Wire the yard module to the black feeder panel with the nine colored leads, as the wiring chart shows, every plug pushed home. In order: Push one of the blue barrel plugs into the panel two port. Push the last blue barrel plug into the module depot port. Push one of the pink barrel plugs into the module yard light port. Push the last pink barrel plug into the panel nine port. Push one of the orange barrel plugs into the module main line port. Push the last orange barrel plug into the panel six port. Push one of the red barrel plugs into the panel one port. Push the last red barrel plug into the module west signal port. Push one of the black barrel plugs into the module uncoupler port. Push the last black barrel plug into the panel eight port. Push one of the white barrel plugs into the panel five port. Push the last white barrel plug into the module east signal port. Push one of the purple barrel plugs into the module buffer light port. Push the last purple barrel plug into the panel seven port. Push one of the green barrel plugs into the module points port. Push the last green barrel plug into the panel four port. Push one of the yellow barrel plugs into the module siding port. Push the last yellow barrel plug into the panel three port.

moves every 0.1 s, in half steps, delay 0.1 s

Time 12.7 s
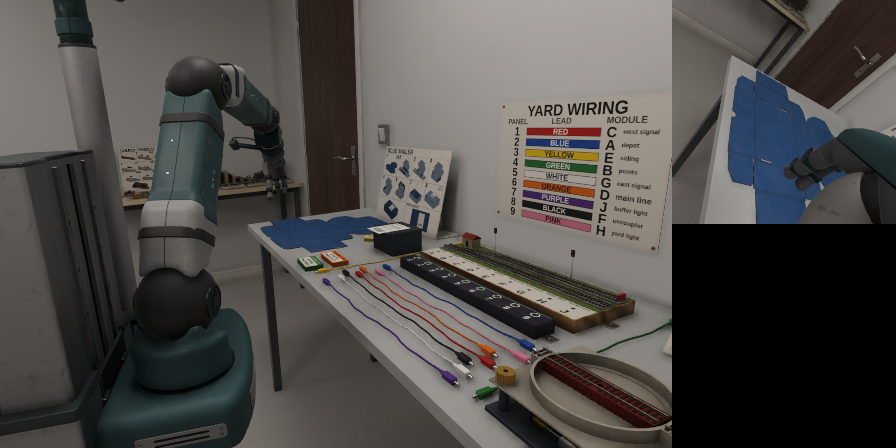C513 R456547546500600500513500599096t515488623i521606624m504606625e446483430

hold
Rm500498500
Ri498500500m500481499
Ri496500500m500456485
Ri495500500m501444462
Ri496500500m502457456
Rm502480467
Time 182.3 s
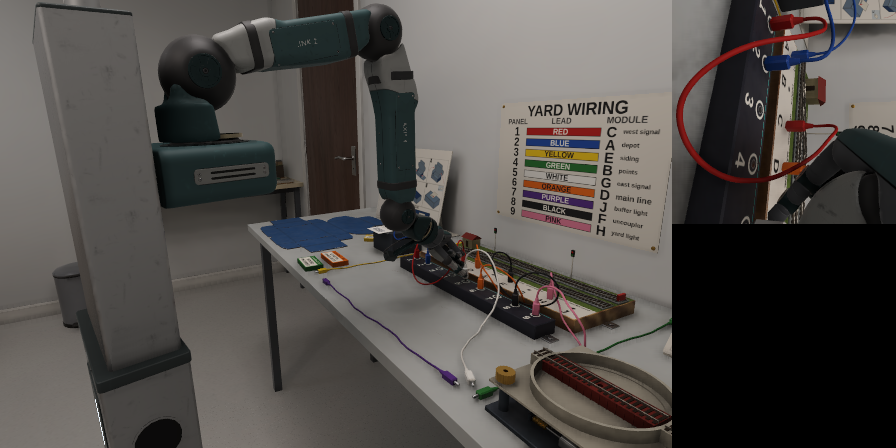C513 R572588484562575479539494592001t515535624i516558626m507544567e521460462

R500504497505502497500t502513495i502487495m500501498
R500506497508504496500i502486495m500501498
R500508497510506498500t502514495m500501498
R500510497508504496500
R500508497505502497500t503514496
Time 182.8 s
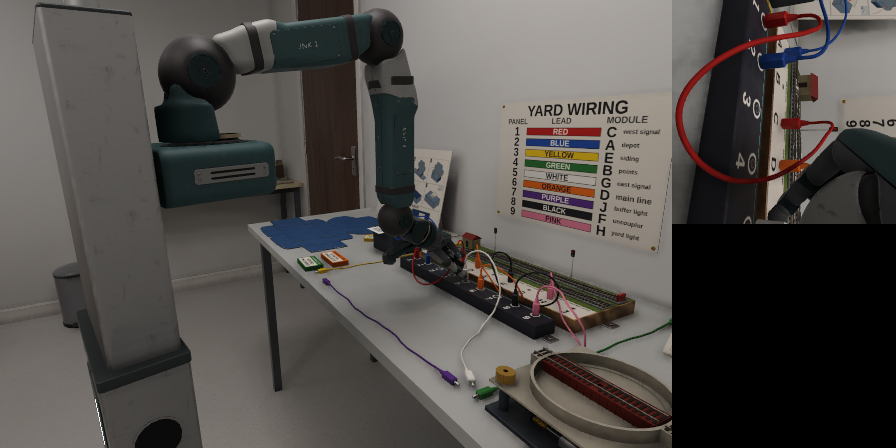C513 R572589484564575481541487590000t515536624i516557625m507545564e522462462

hold
hold
hold
R503506500503502500500t504518493i503481492
Rt504519493i504479492
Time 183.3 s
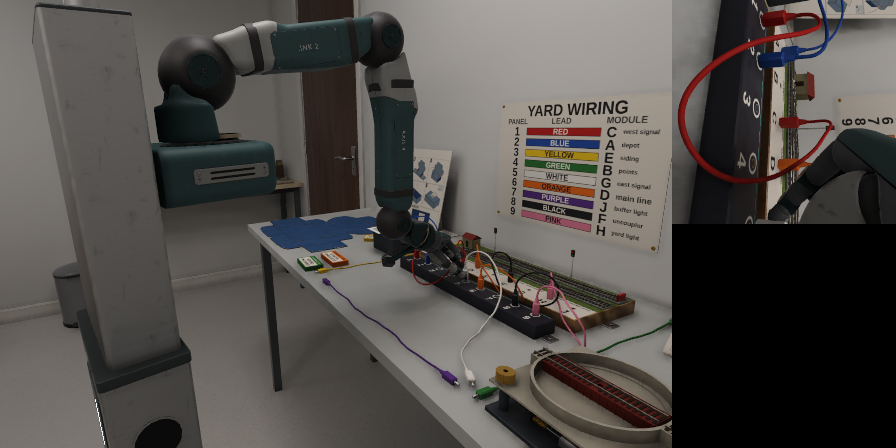C513 R572589484565574482541485590000t515536624i516558625m507545563e522463462

R503506500
hold
R501508498
Rt505518493i501478490
hold
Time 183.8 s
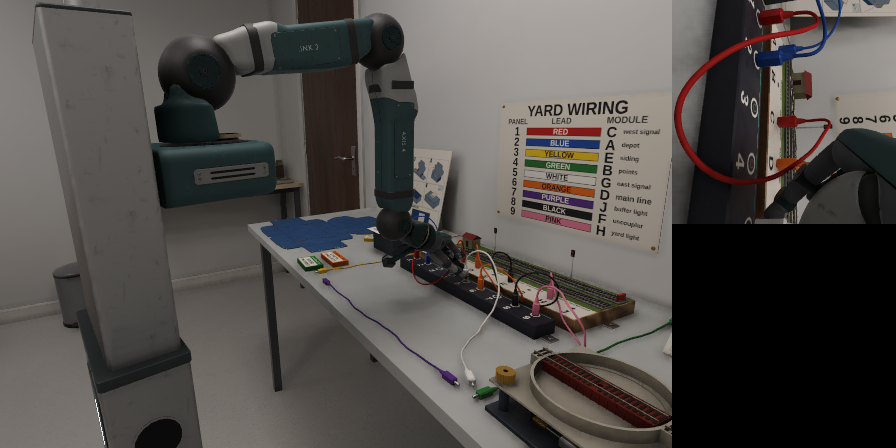C513 R572589484565574483542484589000t514537624i519558626m507545563e522464462

R500508497502502501500
R499510494511506496500
R498512493519508492500
R499514494518508494500t507519493i502479491
R501516496512506494500
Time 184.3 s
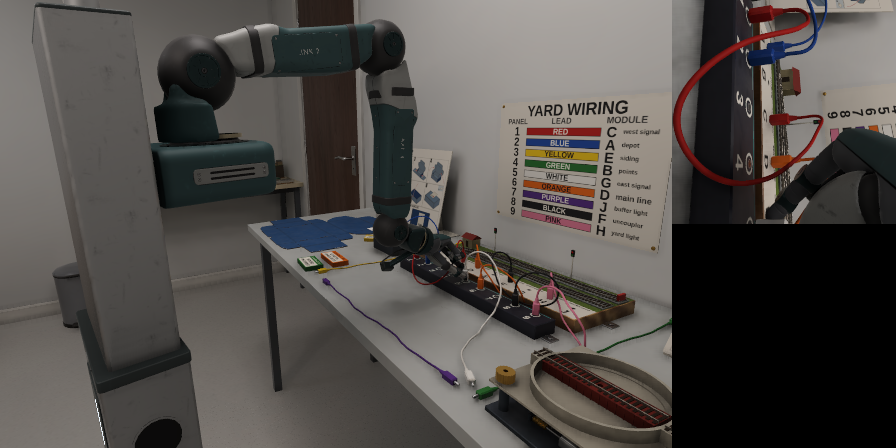C513 R572589484567573487545474586000t514537624i518558626m507545563e523467462

R501518496511504496500
R501518496511506496500
R503518497510504498500t504518493
hold
hold
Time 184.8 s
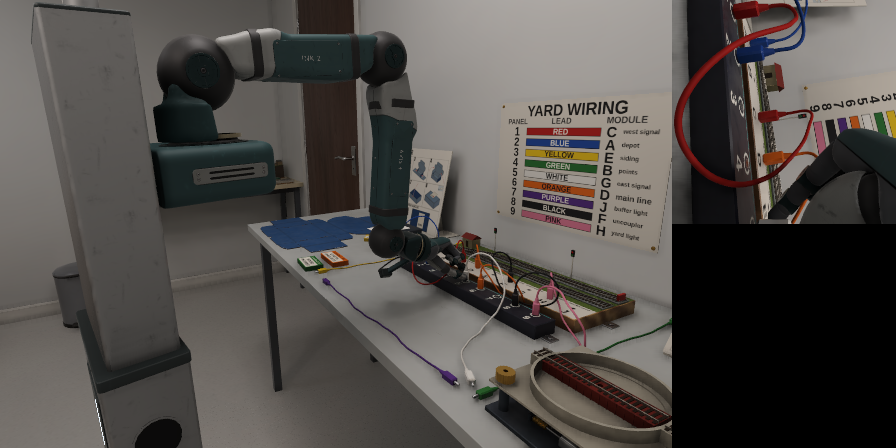C513 R572590483570571492546464581000t512539623i516559626m507545563e524472462

hold
R502512501497500503500t506517493i504477490
R502510501493498505500t506518493i504476489
R502512501
R502510501
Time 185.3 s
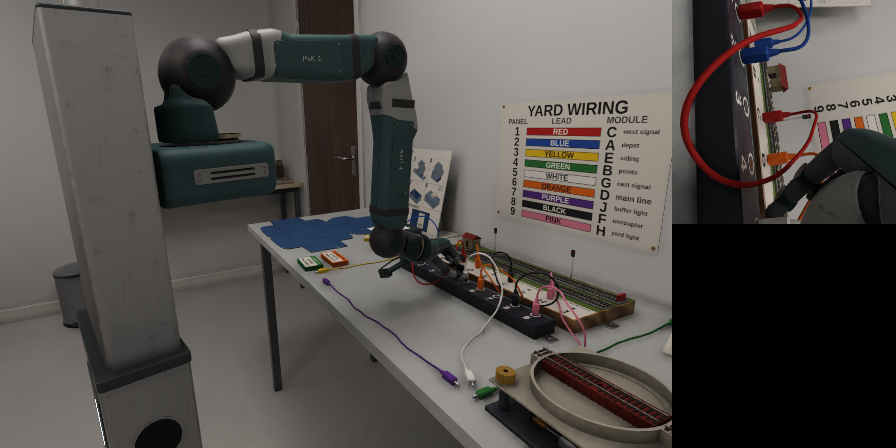C513 R572591483569572491546467582000t512539623i519558626m507545563e524472462

R500510500
hold
R500510500
hold
Rt508518493i500477490
hold
Rt507514495i500481492
R501504498t502505499i500494498
